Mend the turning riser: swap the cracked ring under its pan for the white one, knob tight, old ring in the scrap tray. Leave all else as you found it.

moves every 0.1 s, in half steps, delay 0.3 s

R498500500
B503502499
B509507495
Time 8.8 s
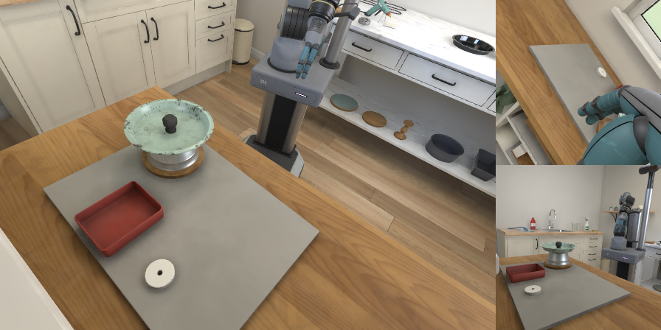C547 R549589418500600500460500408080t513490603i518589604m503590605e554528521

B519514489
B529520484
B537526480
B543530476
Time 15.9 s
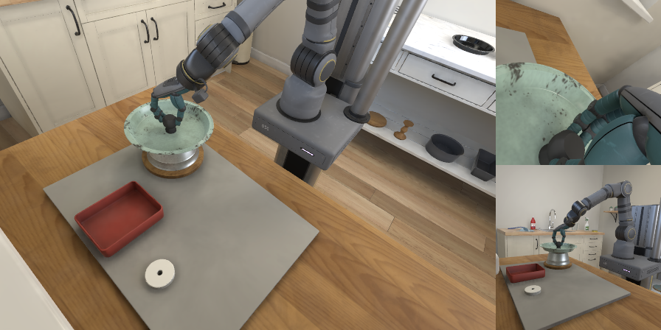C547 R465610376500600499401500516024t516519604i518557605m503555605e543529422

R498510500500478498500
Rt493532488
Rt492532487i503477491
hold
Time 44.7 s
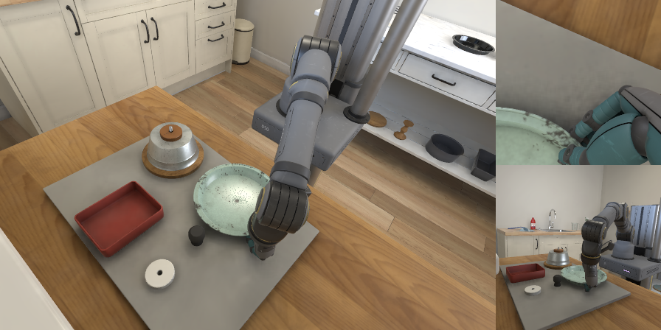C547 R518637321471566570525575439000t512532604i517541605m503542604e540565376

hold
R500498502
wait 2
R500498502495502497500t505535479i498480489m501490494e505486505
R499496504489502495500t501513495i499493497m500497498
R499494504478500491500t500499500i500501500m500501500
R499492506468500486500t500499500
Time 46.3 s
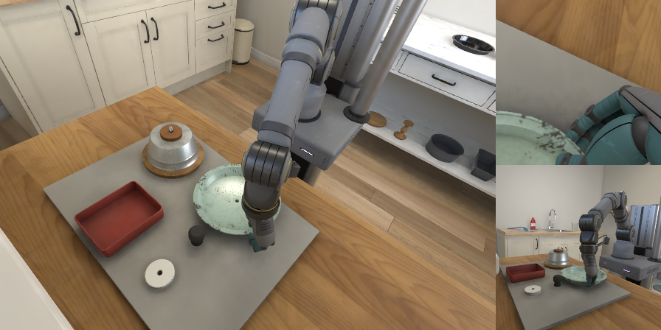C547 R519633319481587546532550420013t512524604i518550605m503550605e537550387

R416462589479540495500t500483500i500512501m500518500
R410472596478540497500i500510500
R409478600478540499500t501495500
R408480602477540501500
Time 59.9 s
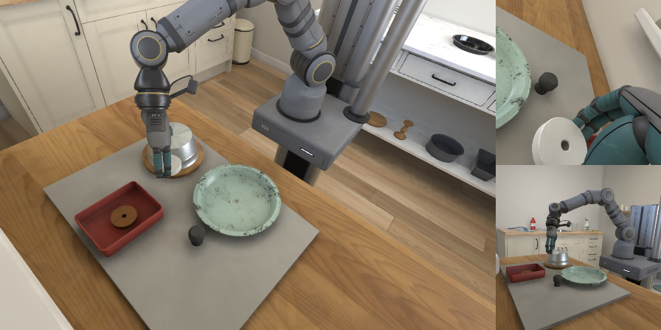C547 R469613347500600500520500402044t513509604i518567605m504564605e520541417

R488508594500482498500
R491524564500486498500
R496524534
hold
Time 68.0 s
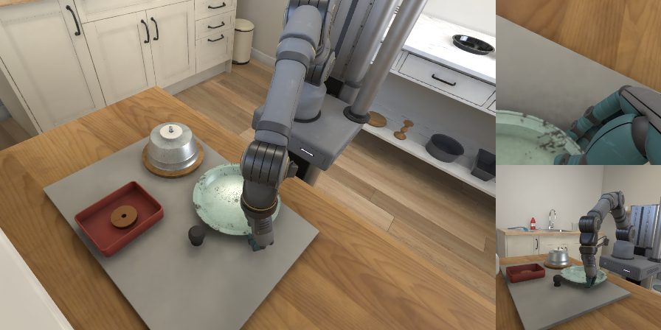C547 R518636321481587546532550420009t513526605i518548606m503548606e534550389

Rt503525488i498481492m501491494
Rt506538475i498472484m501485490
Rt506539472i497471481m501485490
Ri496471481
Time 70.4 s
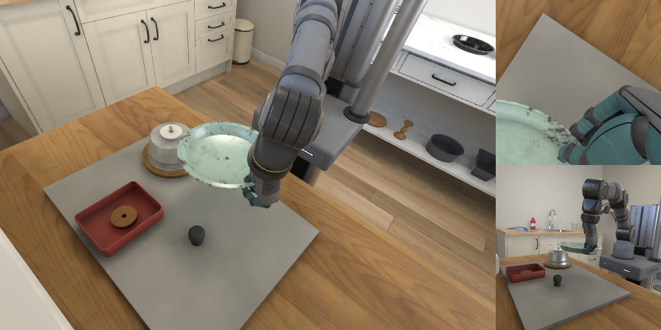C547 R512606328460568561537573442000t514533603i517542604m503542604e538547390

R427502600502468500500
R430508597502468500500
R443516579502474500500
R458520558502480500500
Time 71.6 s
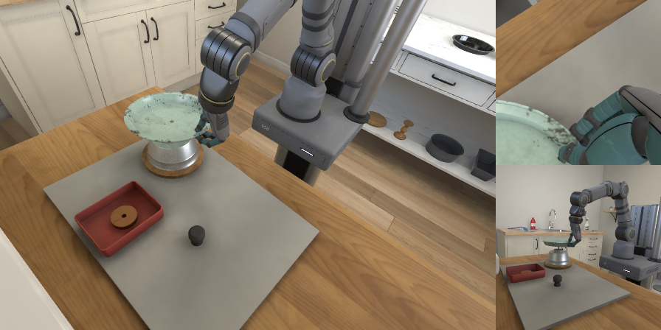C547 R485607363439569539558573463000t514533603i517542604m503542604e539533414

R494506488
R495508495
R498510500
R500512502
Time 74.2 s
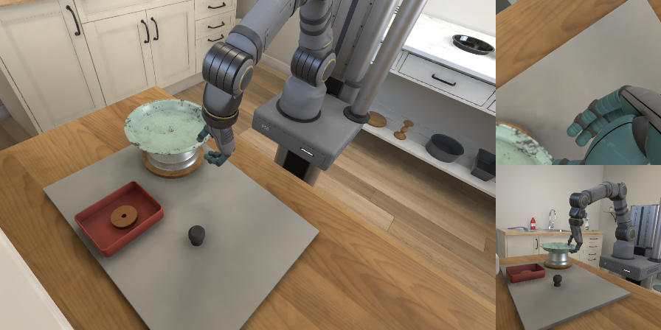C547 R489610353445574539560567457031t513517604i518561605m504561605e535536408

R491524426468522468500
R491524426468522470500
R493526426466522471500
R494528429465522473500
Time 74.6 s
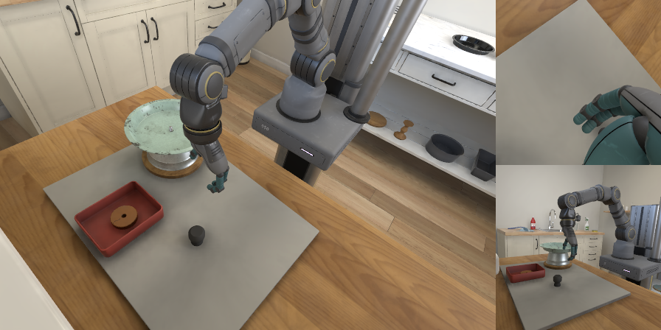C547 R489615340466589532565547440061t513502605i518576605m504576605e527543402

R494526431465520473500
R494524437469518476500
R494520447474516481500
R496512466482512490500
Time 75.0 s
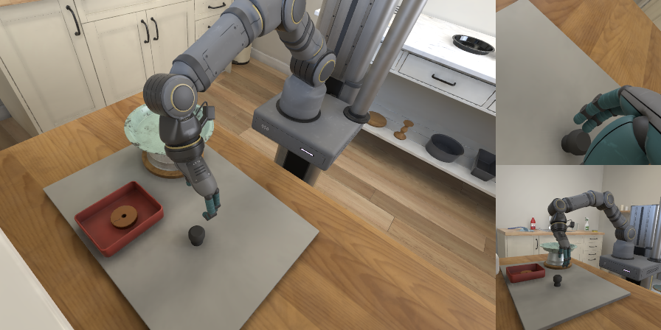C547 R489620326486598517562522425061t513502605i518576605m504576605e519550399

R497506485491506496500
hold
R500500500
hold
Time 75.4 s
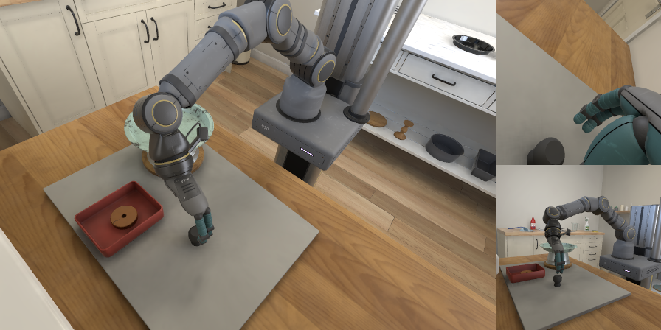C547 R489624317499600503556503417061t513502605i518576605m504577605e514556398

R500502500t500501500i500496501m500497501
R503520503t500504500i500493501m500495501
R505538503i500494500m500495500
R505548503t500504500m500495500
R501544502t499503500i500496500m500495500
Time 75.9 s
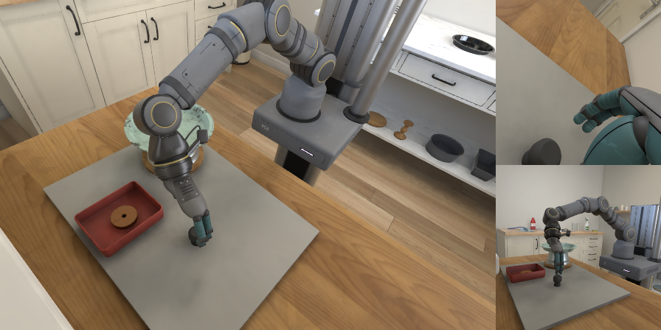C547 R489624316500600500555500417061t513502605i518576605m504576605e514557398

R500528502t499503500i500495500m500495500
Rt500503500i500495500m500495500
Rt500504500i500495500m500495500
Ri500495500m500495500
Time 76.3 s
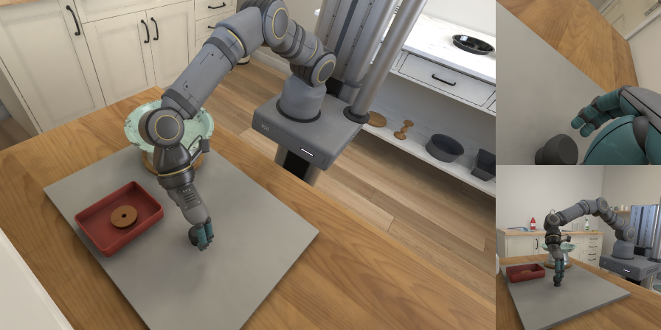C547 R489630316500600500555500417051t513506605i517569605m504570605e513558398

Rt500504500i500495500m500495500
Rt500504500i500495500m500495500
Rt500505500i500495500m500495500
Rt500505500i500495500m500495500
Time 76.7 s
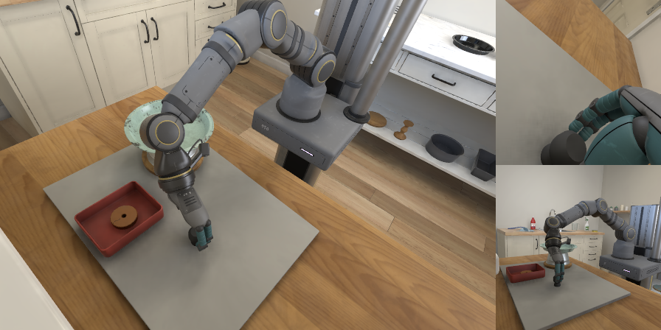C547 R489633316500600500555500417040t513510605i517562605m504563605e513559397

Rt500505500i500495500m500495500
Rt500501500i500499500m500494500
Rt500508499i500496499m500498499
Rt501515497i500492497m500497498
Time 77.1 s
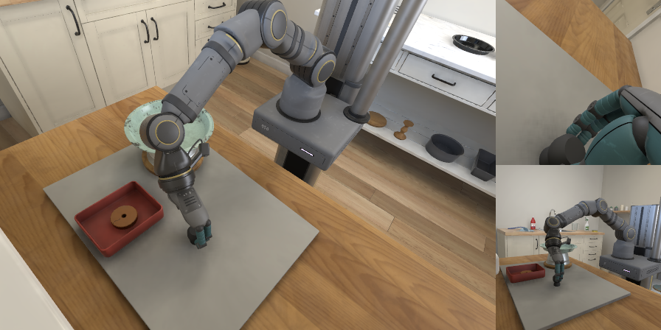C547 R489633316500600500555500417029t513515605i517557606m504557606e513559397

Rt501521495i500489496m500496497
Rm500494497
Rt501519495i499488496m500492497
Rm500492498
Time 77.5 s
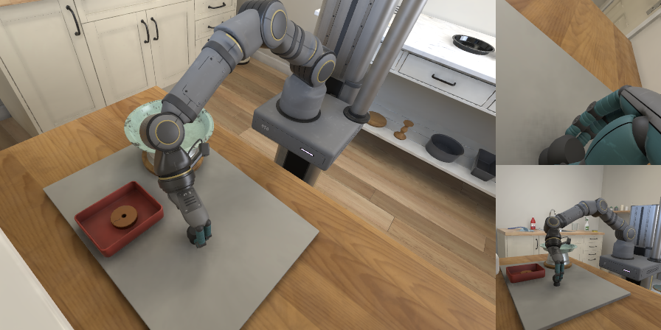C547 R489633316500600500555500417027t513516605i518555605m504556606e513559397

hold
hold
hold
R500500500
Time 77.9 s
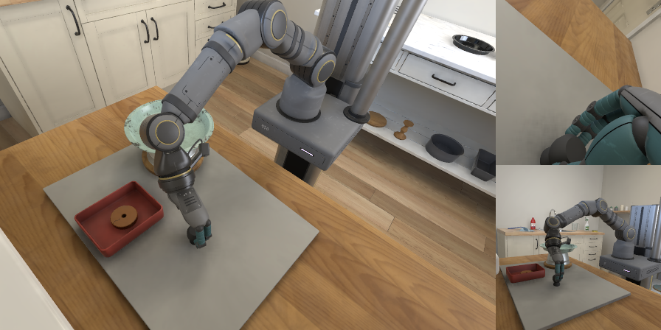C547 R489633316500600500555500417025t513517605i518554605m503556605e513559397

R502500500
hold
hold
hold
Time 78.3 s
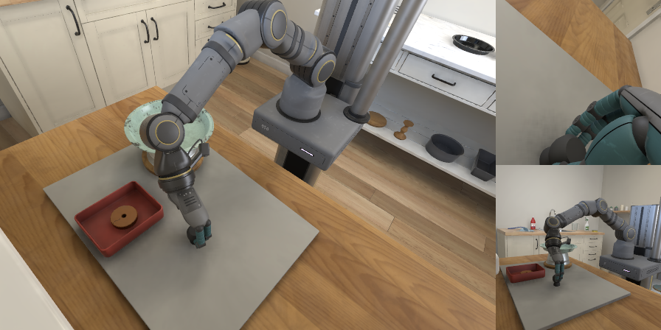C547 R489633316500600500555500417025t513517604i517554605m503556606e513559397

R497470503
R496438507500502500500
R492402519500508500500
R488384534500510500500
R477388562500512500500
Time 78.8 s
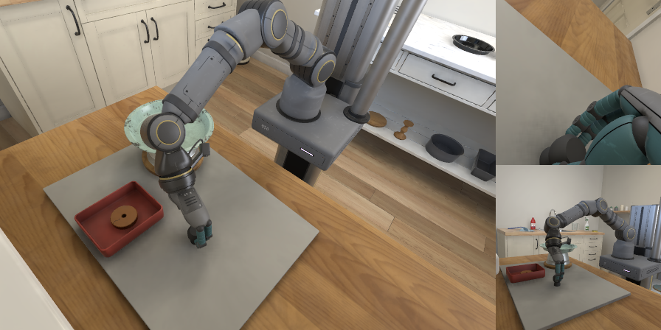C547 R490632316500600500555500417025t513517604i517554605m503556606e513558398

R467406587500514498500
R458428607500514498500
R454444619500512498500
R451456624500512500500
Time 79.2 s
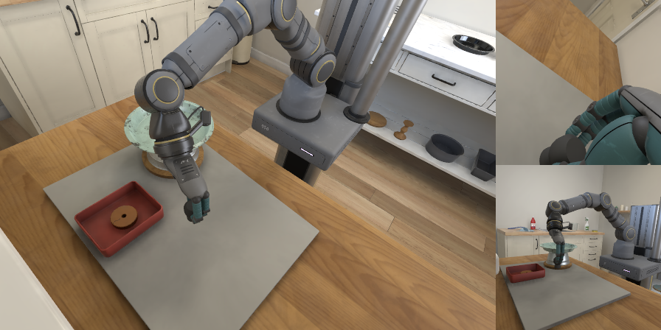C547 R488616320499600500552500414025t513517604i517554605m503556606e517549404

R450460626502512500500
R452464626502512500500
R452468626502512500500
R451488624500514498500
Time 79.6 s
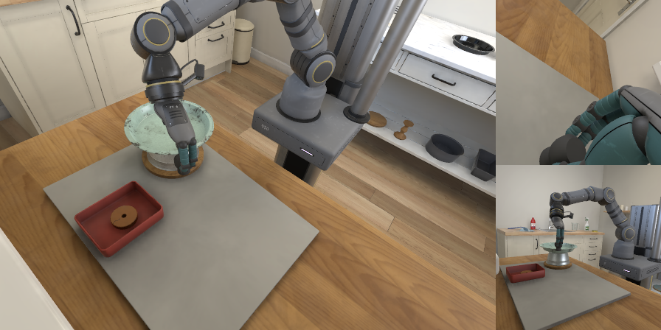C547 R480603341500600500544500410025t513517604i517554605m503556606e521540416

R454512617500514498500
R465538588500512498500
R479550557502510500500
R490540526
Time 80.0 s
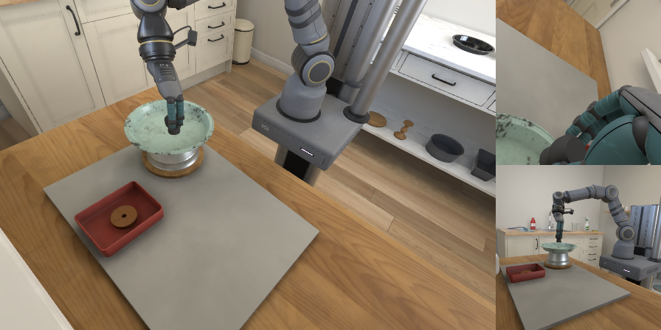C547 R472598361499600500537500407025t513517604i517554605m503556606e525535425

hold
R498506501500500500500
hold
hold
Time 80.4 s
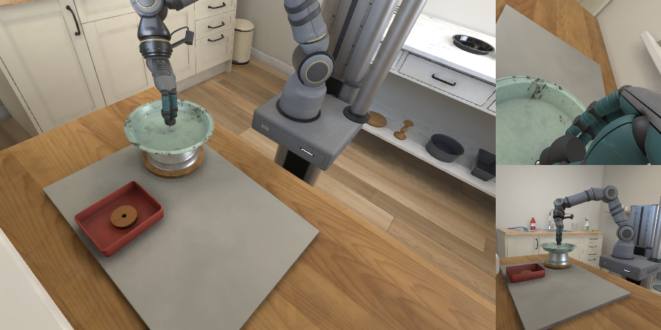C547 R466605376500600500530500405025t513517604i517554605m503556606e524535428

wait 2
R500500498
hold
Rt500519496i500488497m501492497
R499498498
hold
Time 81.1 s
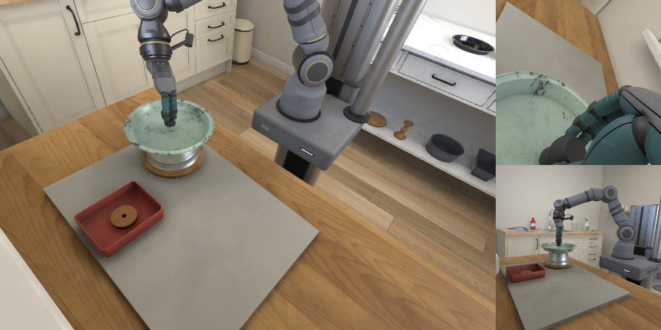C547 R466605376500600500530500405025t513517604i517554605m503556606e524535428

hold
R500500500
R500500498
R503500497
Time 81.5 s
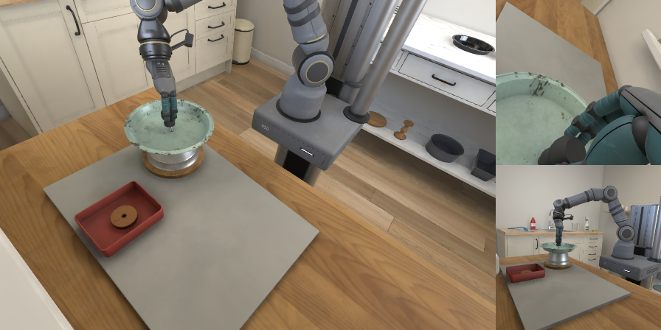C547 R466605375500600500530500405025t512517605i518554605m504556606e524535428

R503502495t502520495
R503504497
R500506498
R500510500
R498512500
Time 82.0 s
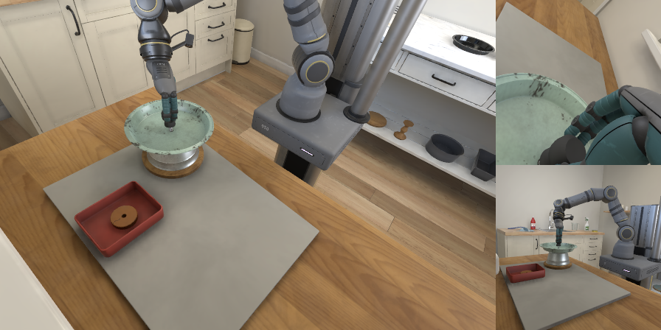C547 R466605375500600500530500405025t512517605i518554605m504556606e524535428

R498516500
R498516500500510500500
R500510500500526500500t503520495
R499504498500538500500
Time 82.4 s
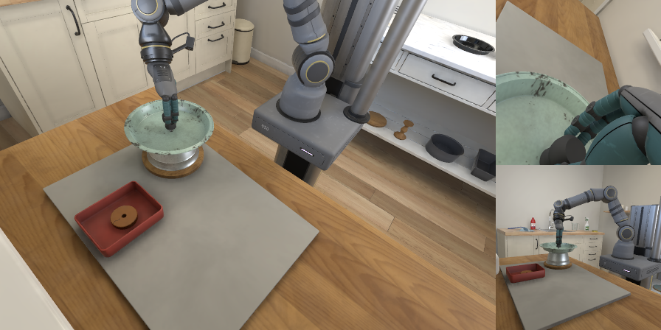C547 R467607375500600500530500405025t512517605i518554605m504556606e524536428

R499502498500544500500
R499502498500546500500
R499502498500548500500
R499502498500548500500
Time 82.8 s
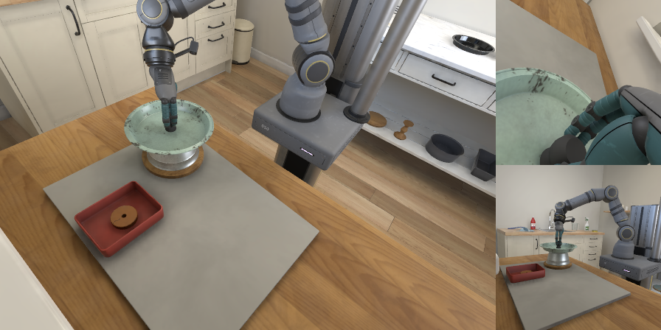C547 R466609375500600500519500402025t512517605i518554605m504556605e526534428

R499502498500546500500
R499502498500546500500
R499502498500546500500
R499502498500546500500
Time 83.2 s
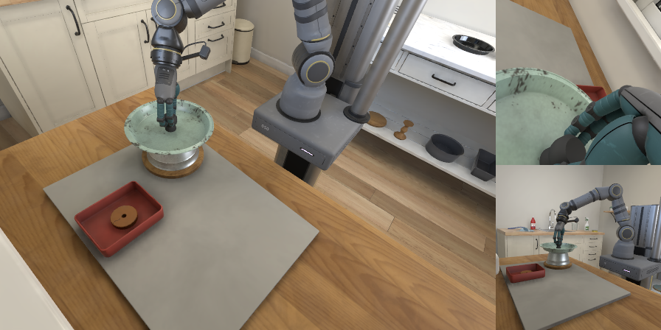C547 R466609374500600500491500400025t512516605i518554605m504556605e532532429

R499502498500546500500t504520495i498489496
R498502500500546500500
R498504500500546500500
R498504500500548500500
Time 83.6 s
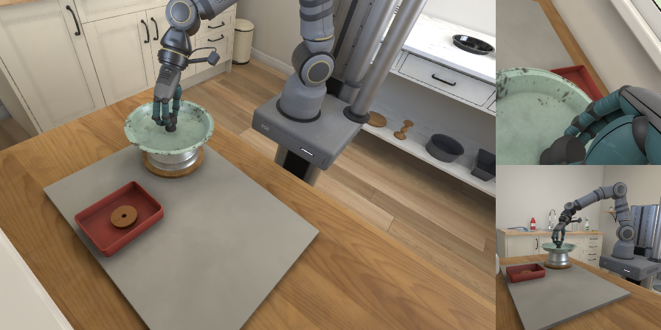C547 R466609374500600500467500406025t512516605i518554605m504556605e538530429

R498502500500548500500
R498502500500546500500
R498502500500546498500
R498502500500546500500
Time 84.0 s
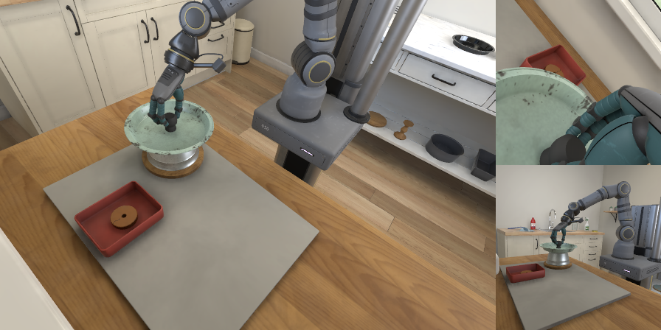C547 R466609374500600500439500421025t513517605i517554605m504555605e542529429

R498502500500546500500
R498502500500546500500
R498502500500546500500
R498502500500538500500t501519495
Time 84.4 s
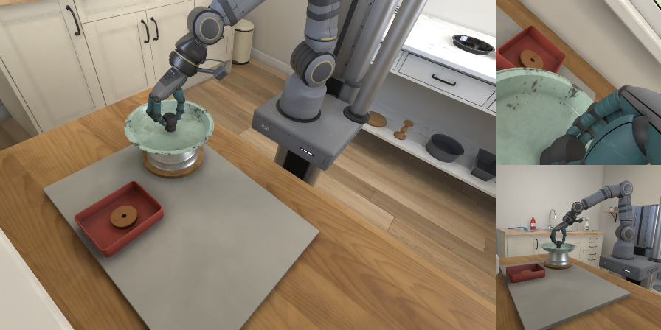C547 R465609374500600500420500440025t514517605i517554605m504555605e545528428

R498502500500524500500
hold
hold
hold
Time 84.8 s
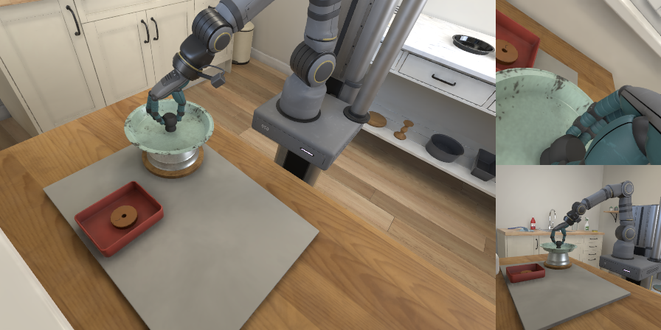C547 R465609374500600500407500463025t513517605i517554605m504555605e546528427

hold
R501500504t501510498i500494498m500496498
R503498507t501500500i500499500m500499500
R503500507t500499500i500501500m500501500
R499502506t500498500i500501500m500501500
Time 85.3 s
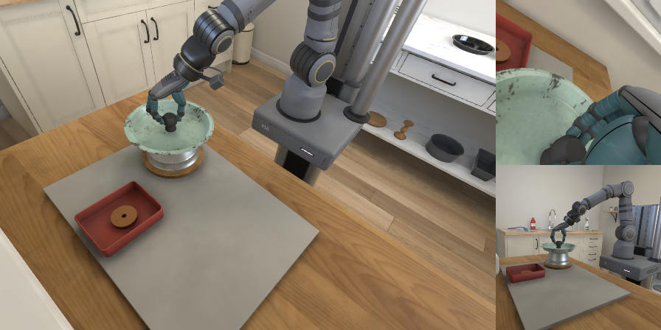C547 R465609374500600500405500468025t513517605i517554605m504555605e546528427

R489502502t499497500i500501500m500501500
R482502496t499497500i499501500m500502500
R479500483t500493500i500510500m500510500
R482500471t500494500
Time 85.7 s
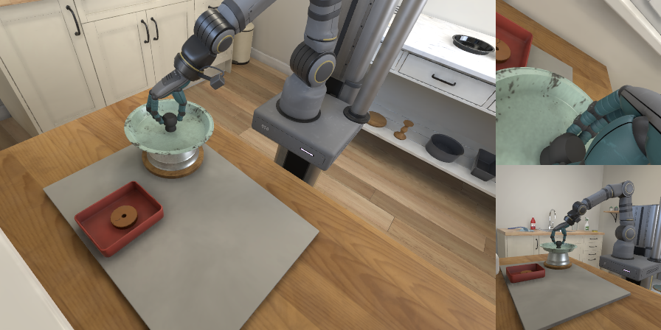C547 R465609375500600500405500468029t513516605i517557606m503558606e546528428

R481500467
R476500470m500502499
R471500483t501505500
R466500494t500508500
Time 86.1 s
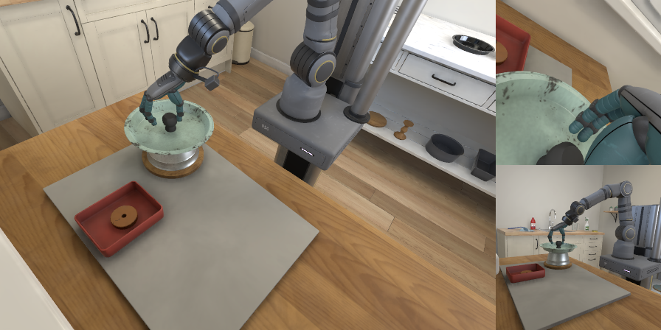C547 R462609373501600500405501468047t512505605i517565606m503566606e543529426

R467500511t498510500
R470500524t496511499
R479500536t493510499
R488500542t490508500
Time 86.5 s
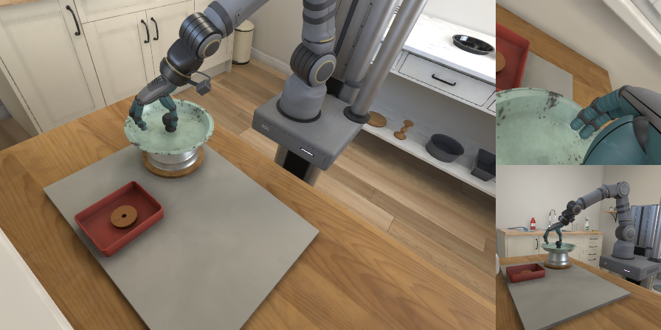C547 R459609369501600500405501468053t515501604i517568606m503567605e539530423

R503502542t488501500
R518504535t486494501
R528504521t489490501
R534502506t493488501
